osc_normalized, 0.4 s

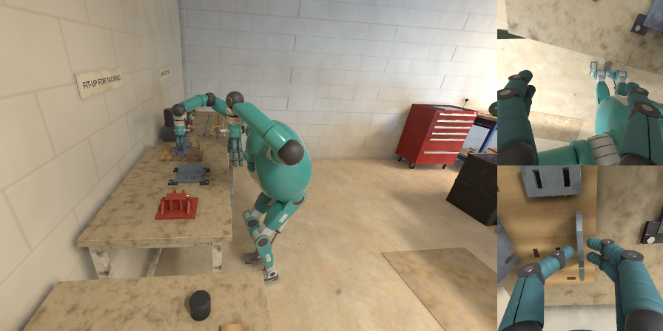R 533 -206 79, 0 0 -100, 20 98 0, 18, tips 0 -18 146, 12 17 147, -12 17 147. L 335 307 224, 0 0 -100, 0 -100 0, 126, tips 0 75 145, 12 -74 147, -12 -74 147. Base. Camera 577 1198 619, -30 -85 -43, -95 31 5

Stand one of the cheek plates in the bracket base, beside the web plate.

[0.000, -0.002, -0.051, 0.000, 0.000, 0.000, 0.74, 0.000, 0.015, 0.001, 0.000, -0.016, 0.000, 0.000, -0.016, 0.000, 0.000, 0.000, 0.000, 0.000, 0.000, 0.000, -1.00, 0.000, 0.000, 0.000, 0.000, 0.000, 0.000, 0.000, 0.000, 0.000, 0.000, 0.000, 0.000]
